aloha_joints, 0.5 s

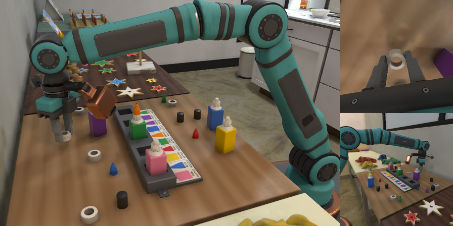R joints -7 27 74 0 79 -146, 917 102 44, 0 0 -100, -45 -89 0, 32. Base. Camera 717 821 454, -11 -89 -44, -99 12 2
[-0.120, 0.470, 1.286, -0.005, 1.378, -2.548, 0.29, 0.000, 0.000, 0.000]

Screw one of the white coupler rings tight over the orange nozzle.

[-0.136, 0.320, 1.350, -0.004, 1.464, -2.747, 0.20, 0.000, 0.000, 0.000]
